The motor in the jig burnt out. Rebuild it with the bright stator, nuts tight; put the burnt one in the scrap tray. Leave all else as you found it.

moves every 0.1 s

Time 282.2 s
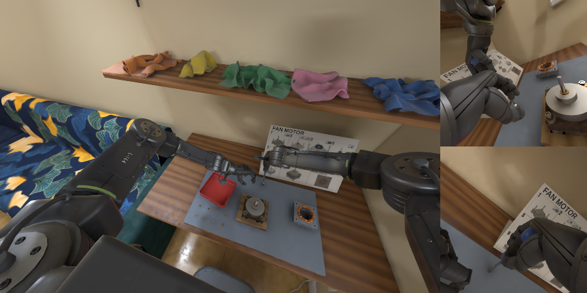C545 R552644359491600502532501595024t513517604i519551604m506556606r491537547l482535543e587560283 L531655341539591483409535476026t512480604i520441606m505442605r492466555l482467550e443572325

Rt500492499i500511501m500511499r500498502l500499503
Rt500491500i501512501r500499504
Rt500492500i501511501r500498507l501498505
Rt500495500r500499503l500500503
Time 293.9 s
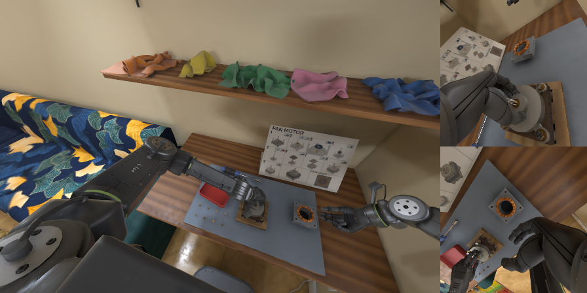C545 R590635300411534529533594489035t512516604i520563605m506563605r492533555l482533550e625561222 L538665319500600500405500468030t512485604i520443605m505442605r492466551l482467546e450585322

Lr500500498l500500498
Lt502482496m499509497r500500498
Lt502481496i499509498r500499498l500499498
L499498499500499500500
L499498499500498500500i499510497m500509497r500499499
L499497499500496500500t502480496r500499499l500499499
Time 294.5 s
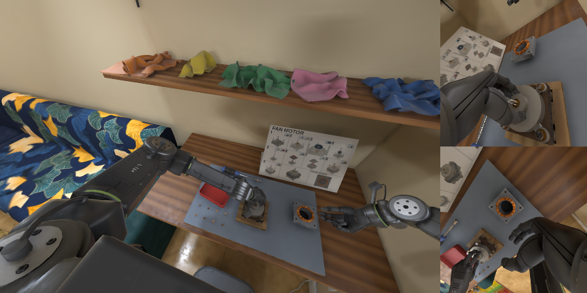C545 R590635300411534529533594489035t512515604i520563605m506563605r492533555l482533550e625561222 L538665319500600500406500467030t512484604i520443605m505442605r492466548l482466544e450585322

Lt502480495
hold
L498498499500503500500t503479495i498510497r500499499
L499498499500507500500
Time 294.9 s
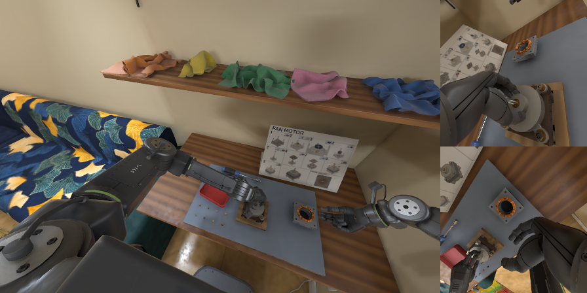C545 R590635300411534529533594489035t512516604i520563605m506563605r492533555l482533550e625561222 L538664319500600500406500465029t511484604i520443605m505442605r492465547l482465543e449586321

hold
hold
L499498499500500500500
L499498499500497500500
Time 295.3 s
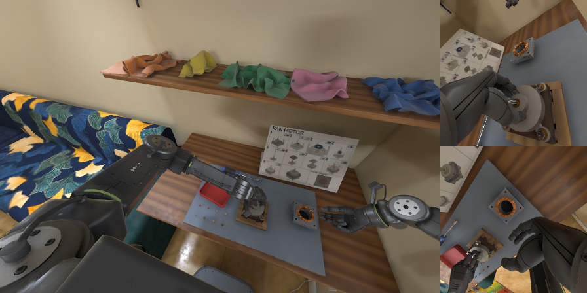C545 R590635300411534529533594489035t512516604i520563605m506563605r492533555l482533550e625561222 L538664319500600500404500470029t513484604i520443605m505442605r492464547l482465543e450584322

L499497499
L498496499
L498495499
hold
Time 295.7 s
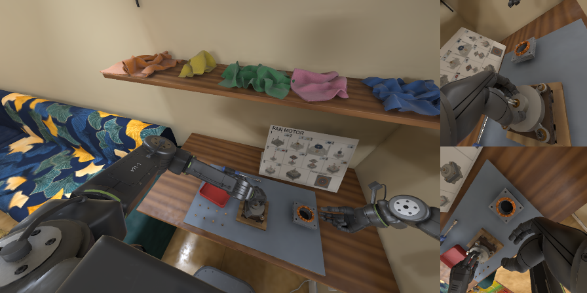C545 R590635300411534529533594489035t512515604i520563605m506563605r492533555l482533550e625561222 L537663319500600500405500468029t512484604i520443605m505442605r492464547l482465543e449584322

L499497499
hold
hold
L499495499
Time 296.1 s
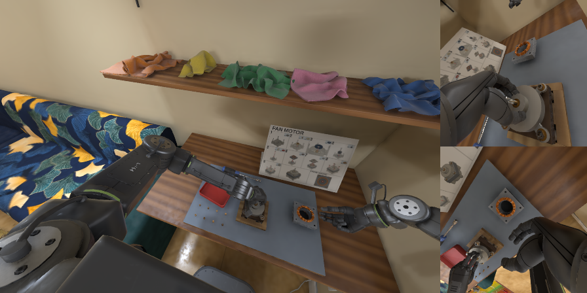C545 R590635300411534529533594489035t512515604i520563605m506563605r492533555l482533550e625561222 L538663319500600500405500468029t512484604i520443605m505442605r492464547l482465543e449584322

L499491499
L499486499
L499482499e499486505
L499477500e499483506
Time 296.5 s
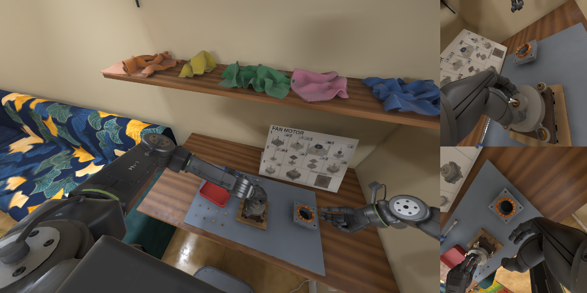C545 R590635300411534529533594489035t512515604i520563605m506563605r492533555l482533550e625561222 L538660319500600500405500468029t512484604i520443605m505442605r492464547l482465543e449582323

L499473500e498482506
L499469500e497481506
L499468498e498479506
L503472495t501479495m500509497e503482505
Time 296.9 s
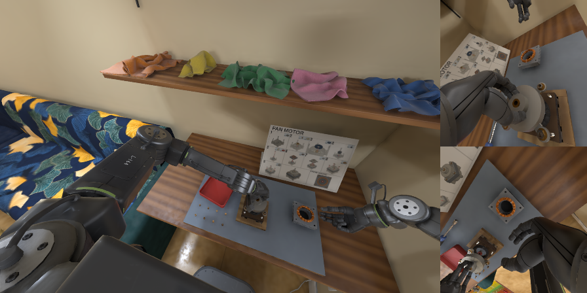C545 R590635300411534529533594489035t512515604i520563605m506563605r492533555l482533550e625561222 L538651319500600500405500468029t512484604i520443605m505442605r492464547l482465543e448576325

L509480490e510489503
L519489481e520499500
L527495474e529507497
L532502469e536513494
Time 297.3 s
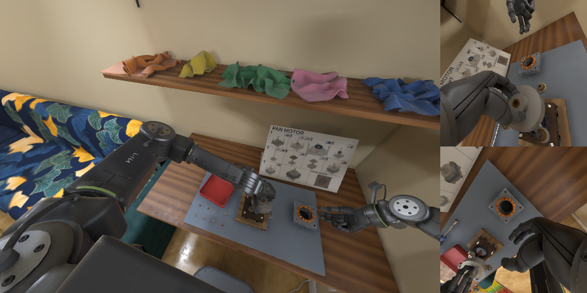C545 R590635300411534529533594489035t512515604i520563605m506563605r492533555l482533550e626561222 L543646314500600500405500468029t512484604i520443605m505442605r492464547l482465543e453575325

L533508468e538517491
L532514468e538520488
L532518469e537523485
L531522469e537524482
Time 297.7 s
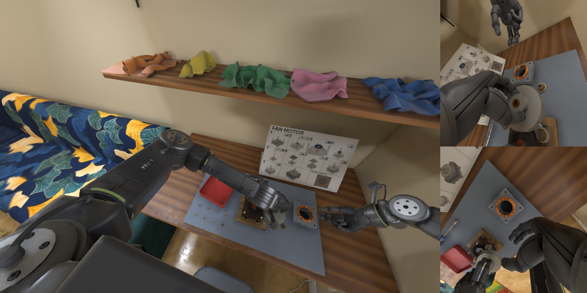C545 R589635300411534529533594489035t512515604i520563605m506563605r492533555l482533550e625561222 L554650305499600500405499468029t512484604i520443605m505442605r492464547l482465543e465580322

L530524470e535524480
L527525473e532523479
L523527477e527523478
L516530483e520522480
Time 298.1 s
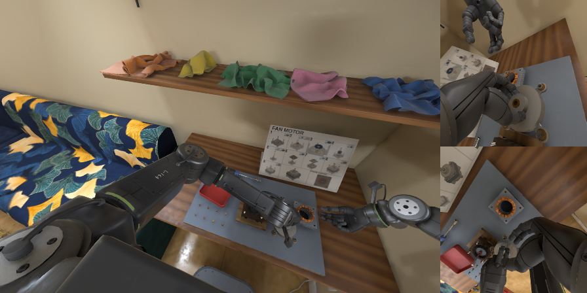C545 R589635300411534529533594489035t512515604i520563605m506563605r492533555l482533550e625561222 L563658296499600500405499468029t512484604i520443605m505442605r492464547l482465543e475588316

L509532489e514521482
L503534494
L500534498
L499530499e499524483
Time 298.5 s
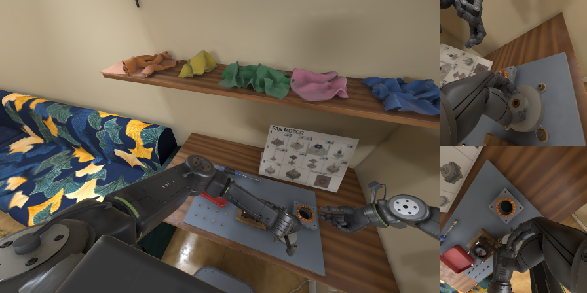C545 R589635300411534529533594489035t512516604i520563605m506563605r492533555l482533550e625561223 L566669293499600499405499468029t512484604i520443605m505442605r492464547l482465543e479595310

L499525499e498522484
L499518499e497519486
L498513499e497514490
L498507499
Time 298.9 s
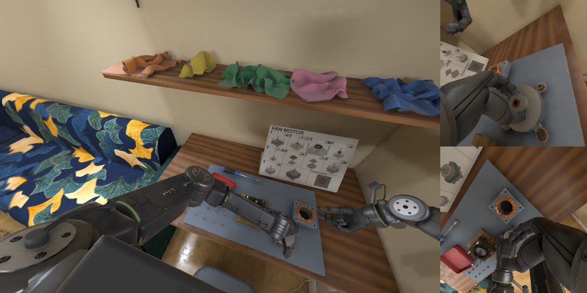C545 R589635300411534529533594489035t512515604i520563605m506563605r492533555l482533550e625561223 L566677293499600500405499468029t511484604i520443605m505442605r492464547l482465543e478601305

hold
L499500500
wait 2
Lt502484496i499508498m500507497
Lt500495499i500503499m500503499
Lt500501500i500499500m500499500
Lt500501500i500498500m500498500
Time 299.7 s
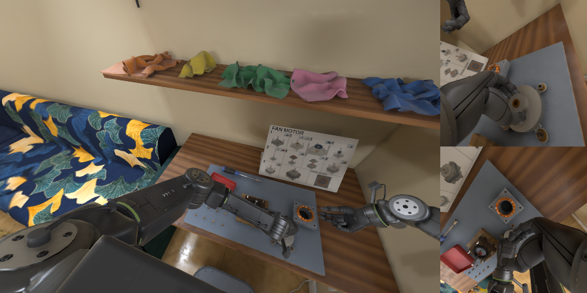C545 R589635300411534529533594489035t512516604i520563605m506563605r492533555l482533550e625561223 L566677293500600500405500468032t511486604i520442605m505442605r492464547l482465543e478602305

Lt500501500i500498500m500498500
Lt500502500i500497500m500497500
Lt500505500i500493500m500493500r500501501l500500501
Lt501509500i500488500m500488500r500502503
Lt501507500i500489500m500489500r500501505l501502504
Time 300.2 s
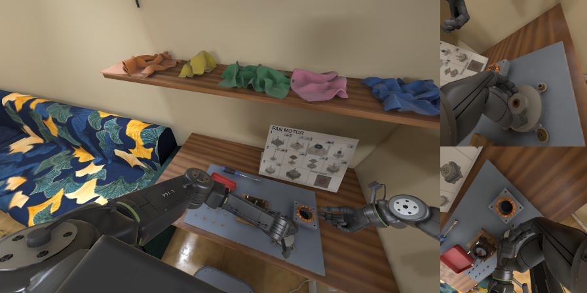C545 R589635300411534529533594489035t512515604i520563605m506563605r492533555l482533550e625561223 L566678293500600500405500468048t512493604i520432605m505432605r492466548l481465544e478602305

Lt501504500r500501504l500501503
Ll501502505
Lr500499503
Lr500499503l501501503
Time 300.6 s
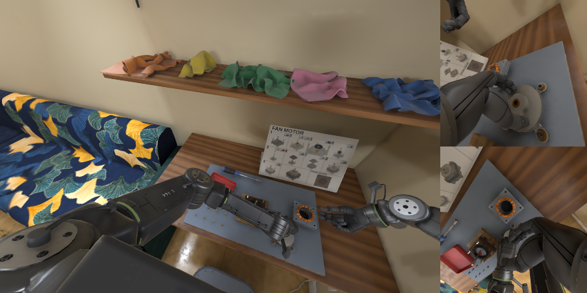C545 R589635300411534529533594489035t512516604i520563605m506563605r492533555l482533550e625561223 L566678293500600500405500468055t512495604i520428605m505427605r492466553l482467549e478602305

hold
Lt500499500l500500501
L499494499r500501501
L499488499
L499479499
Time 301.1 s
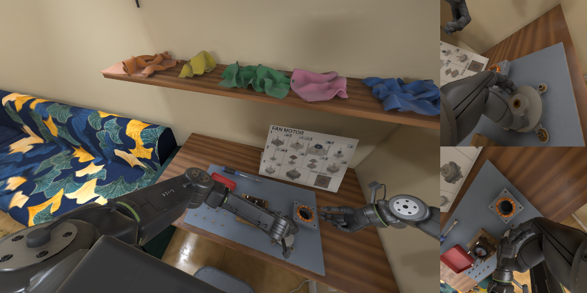C545 R589635300411534529533594489035t512515604i520563605m506563605r492533555l482533550e625561223 L566676293500600500405500468054t512494604i520428605m505427605r492466555l482468550e477602305

L498471500
L498459500
L499449500e497475519
L499444499e499472519
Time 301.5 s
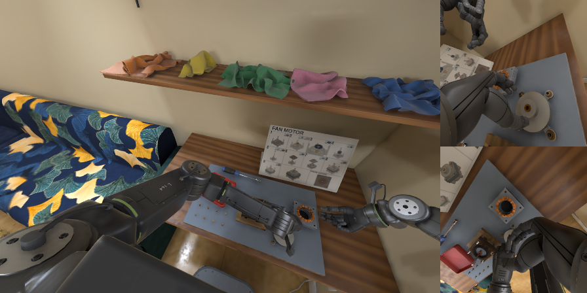C545 R589635300411534529533594489035t512515604i520563605m506563605r492533555l482533550e625561223 L566665293500600500405500468054t512494604i520427605m505427605r492466555l482468550e476597310

L499445499e500471518
L499453499
L499465499
L499478499
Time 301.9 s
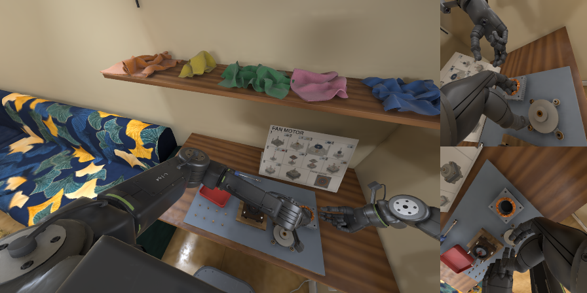C545 R589635300411534529533594489035t512515604i520563605m506563605r492533555l482533550e625561223 L566649293500600500405500468054t512494604i520427605m505427605r492466555l482468550e476589315

hold
hold
hold
hold
R498499499
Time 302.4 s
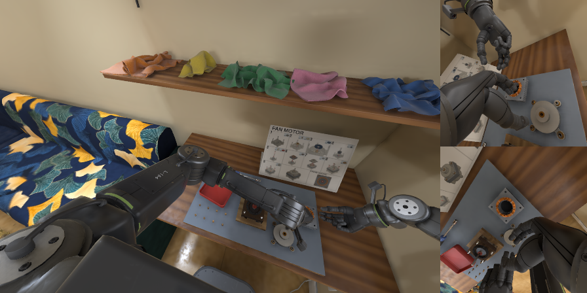C545 R589635300411534529533594489035t512515604i520563605m506563605r492533555l482533550e625561223 L566646293500600500405500468054t512494604i520427605m505427605r492466555l482468550e476588316

R498499497 L498500497 B502500500
R497499494 L497500494 B504500501
R496499491 L495500491 B508499501
R494499488 L494500488 B510499502
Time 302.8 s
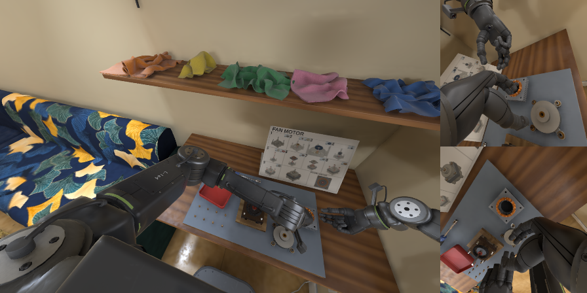C545 R589635298411534530533594489035t512515604i520563605m506563605r492533555l482533550e625561221 L566646292500600500405500468054t512494604i520427605m505427605r492466555l482468550e476588315

R493499485500501500500 L493500486 B513498502
R493499483 L493499483500501500500 B514498502
R492499481 L492499481 B515498502
R492499481 L492499481 B514499502
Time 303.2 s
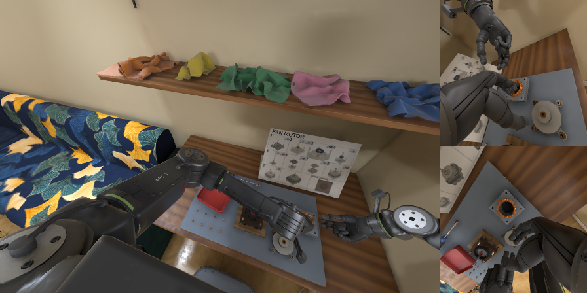C545 R587635293411534531533594489035t512515604i520563605m506563605r492533555l482533550e625561215 L564646286500600500405500468054t512494604i520427605m505427605r492466555l482468550e475590314

R492499482 L492499482 B513499502
R493499484 L493499485e502502498 B511499502
R494499487 L494500487e502500499 B508499501
R495499490 L496500491 B505499501
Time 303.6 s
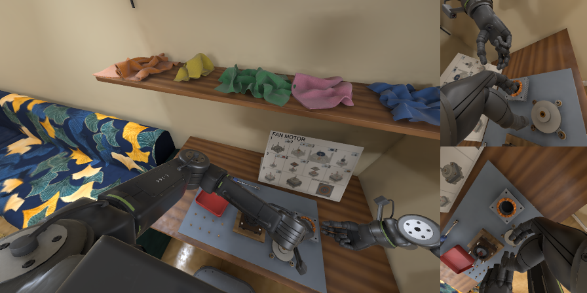C545 R585635288411535531533594489035t512516604i520563605m506563605r492533555l482533550e625560211 L562646282500600500405500469054t512494604i520427605m505427605r492466555l482468550e475591314

L497499494
hold
hold
hold
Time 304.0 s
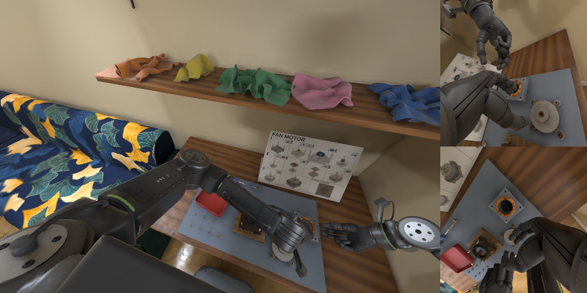C545 R585635287411534530533594489035t512515604i520563605m506563605r492533555l482533550e625560211 L562646281500600500405500469054t512494604i520427605m505427605r492466555l482468550e476591314

R499500500
hold
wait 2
Li500499500
Lt508495501i501491499m501496501r500500501
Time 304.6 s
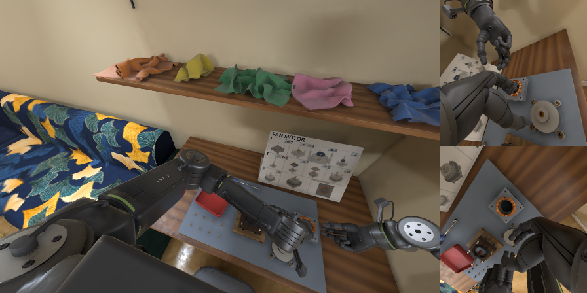C545 R585635287411534530533594489035t512515604i520563605m506563605r492533555l482533550e625560211 L562646281500600500405500469054t512494604i520427605m505427605r492466555l482468550e476591314

Lt533476497i503475494m501480501r500502513l501501504
Lt545454483i506462484m500462495r496480540l497494524
Lt537441470i507463479m499449479r491438542l486465538
Lt515450470m499463479r489413514l476436521
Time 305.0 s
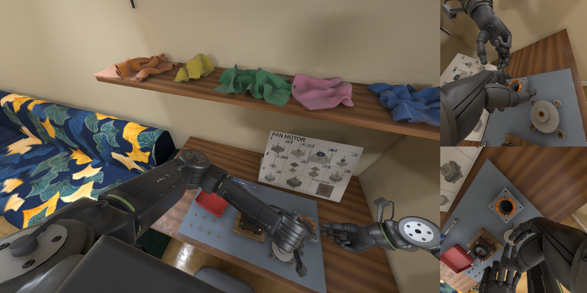C545 R585635287411534530533594489035t512515604i520563605m506563605r492533555l482533550e625560211 L562646281500600500405500469053t557456592i526391592m505391601r489451594l481463574e476591314

Lt501470480i503486486m499480483r492428488l476437499
Lt498491494m500492491r497463478l488459483
Lt497497499r499487487l498485487
Lt499499499l501494493
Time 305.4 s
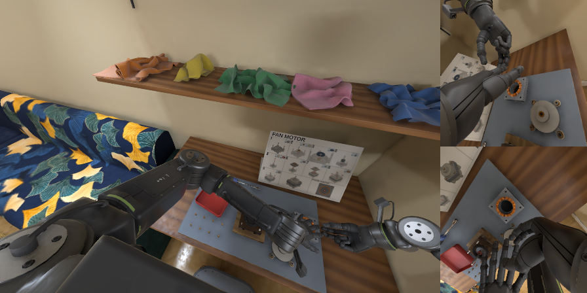C545 R585635287411534530533594489035t512515604i520563605m506563605r492533555l482533550e625560211 L562646281500600500405500469042t559428574i528379580m505369583r481378581l457400574e476591314

Rt508504501i501509500m500503501r500500501 Li500498497
Rt527517497i503525498m500518502r500500513l501499504
Rt542534486i506544487m500543498r497516537l498506524 Li501498497
Rt537550472i507549475m499557484r493557543l488534537
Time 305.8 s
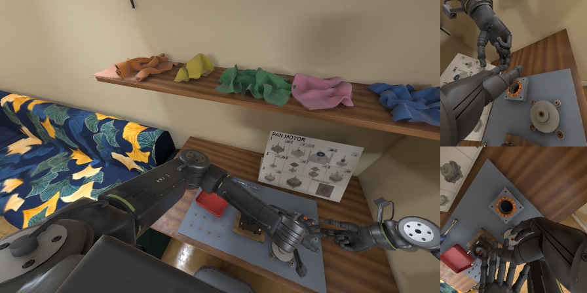C545 R585635287411534530533594489040t528523604i522578605m506573607r492532562l482532553e625560211 L562646281500600500405500469041t558427573i529377578m505368582r481376579l459398572e476591314

Rt521543472i505533479m499550476r489589511l476563521 Li500500501
Rt505528479i503518483r492577488l477563499
Rt502510490i502507492m500512487r496539481
Rt498505496r499511489l497516487
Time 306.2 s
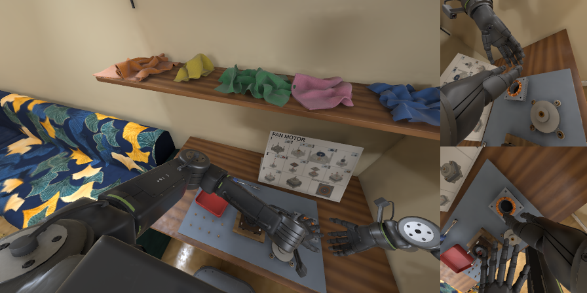C545 R585635287411534530533594489042t559571574i528621580m505630585r481621583l459597576e625560211 L562646281500600500405500469041t558427573i529378579m505368582r481376579l459398571e476591314

Rr500503496l500507493
R497499500i499496504m500499501r500497503l502497504 L498499501499498500500i500502502m500503504r501503504l500501500
R493498502i499492509m500494506r501491509l502493507 L494498504495494500500i499506507m500508509r501508509l501504504
R486498505i499491509m500492508r501488512l502494507 L490496508490487500500i499508508m500511511r501510511l501506506
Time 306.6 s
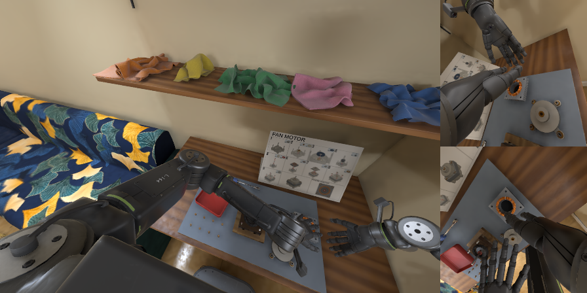C545 R584635288411534530533594489038t558573573i528619582m505627588r481619584l460599575e625560211 L561646281500600498406499467038t558427573i528382584m505371586r481379582l460400574e475591314

R478497509t500501500i498489510m500494505r501489510l502494505 L483494514483477500500m500511510r501510510l501505504
R470496512i499495505m500495504r501494505l501497502 L477492519478469500500i499505504m500505505r501505504l501504503
R463495516i499495505m500496502l500498501 L472491524473462500500i500504502m500506505r501503502l501503502e461513503
R457495518i500499501m500507493 L469491526470458500500i500503501r501504502l500499498e458512502
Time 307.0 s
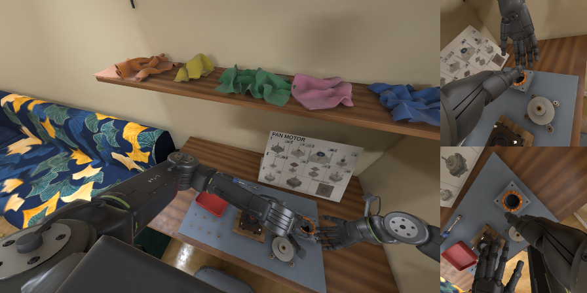C545 R576635291411534530533594489027t558574573i527611591m505616599r482609593l461593580e625561216 L555644286504597477420489441028t558427573i527392593m505381595r482388591l462409582e466595315

R454495520t499500500i500496503m500505495r501496503l501497502 L467491526468456500500i501497496e456509502
R453495520i499493504m500500499r501491505l502494504 L466491527467455501500i500496496l499497497e457501504
R452494520t499501500i498489506m500492505r502487507l503492506 L466490526467456501500l499497497e456500503
R453495520500499500500t497502499i498489506m500493504r501487506l503491505 L466490525467456500500i500496496e456500500
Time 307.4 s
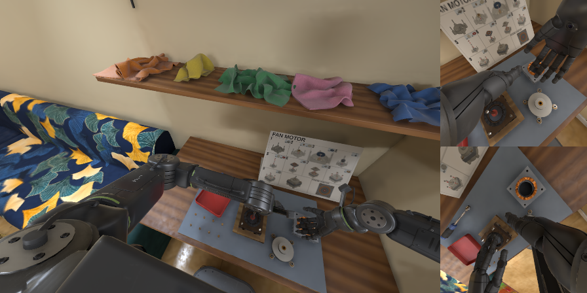C545 R562633298411535530533594489022t557574573i526603596m505614600r484601598l463588583e625562228 L546641294523583449456462418026t558427573i527392594m505384598r483391593l462408582e451596316

R457499518t501500500i501505497m500502497r499508496l499503498 L466491524467456500500e456496500
R462504515t501499500m500506495 L466491524467455500500e456494499
R469510512 L466491524467455501500
R476515509 L466491522467455501500i501493493l499494494
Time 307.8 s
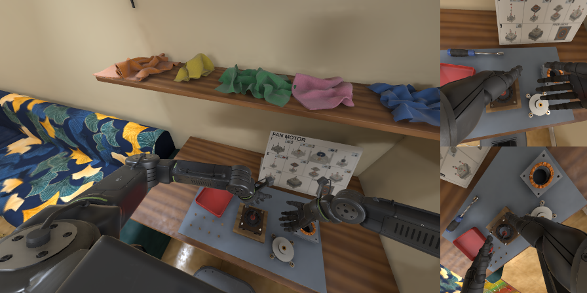C545 R549634303411535529533594489023t558574573i527607593m505612601r483608595l462591582e622563240 L536637301552562441497432427026t558427573i527391593m505385598r483391593l461408582e437595315

R482520506m500504496r500501499 L466490521467456501500t499499500i501494494m500502502r500504503l499495495
R485525504m500503496e490512521 L467492520468457500500t498498500i501498498m500507504r501508506l500498498
R488529503e490513519 L469494519470459500500t496497499i500504502m500512507r501513508l501502501
R489530503m500503497 L475500516473463500500i499506504m500514507r502515507l501504502
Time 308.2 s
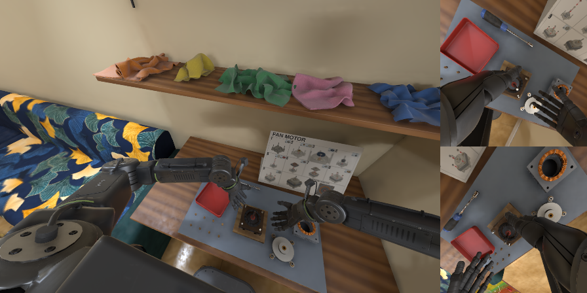C545 R544642305411534529533594489024t558574573i527608593m505613601r483609594l462591581e619567247 L526634309578542454525411462022t556425572i527390592m505391602r484399598l462407581e423596310

R491530502m500503497 L484509511479472500500t498499499i499504502m500515506r501513505
R492527501m500503497 L493519506486481500500t497498499i499502501m500514505r501512503l500501500
R495524500m500503497 L502530500492490500500t504503501i501496496m500485492r498483491l499498498
R497520500m500503497 L508537497i501495496l499498498
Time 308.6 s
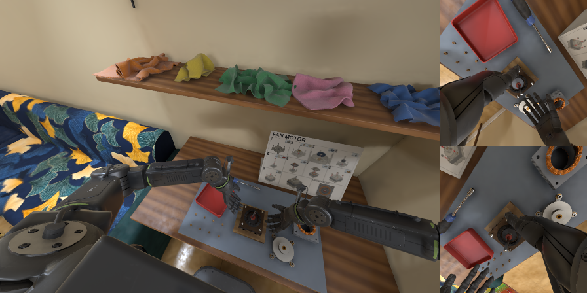C545 R541651306411534529532594489024t558574573i527608593m505613601r483609594l462591581e616572251 L523638312589534469532406488010t554423571i526397597m505403608r485410603l463412585e419598306

R499518499m500503497 L510540495499498501500i501495496r498481491
R500517499m500503497 L509539496i500496496
R500516499m500503497 L506535496i500497497
R500514499m500503497 L503530497i500497497
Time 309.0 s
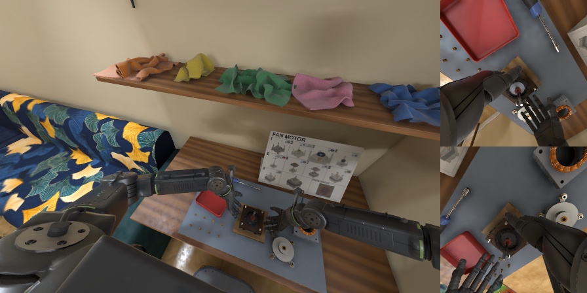C545 R541657306411534529532594489024t558574573i527608593m505613601r483609594l462591581e614576252 L526651311589534470533406490024t558426573i526395596m505385598r483391593l462412584e423604304

Rm500503497 L501526498i501497497
R499504499m500503497 L500521499i501497497
Rm500503497 L500514499i501497497
Rm500503497 Li500497497
